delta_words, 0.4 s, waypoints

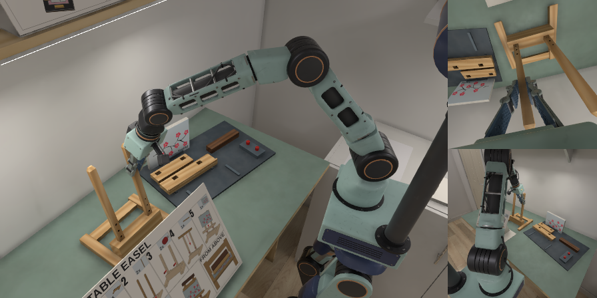R -232 749 767, -33 92 22, -55 0 -83, 19. Base. Camera 1003, 2 66 75, 100 -4 0

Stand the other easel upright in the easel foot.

R down 1 tipaway 0 open 13
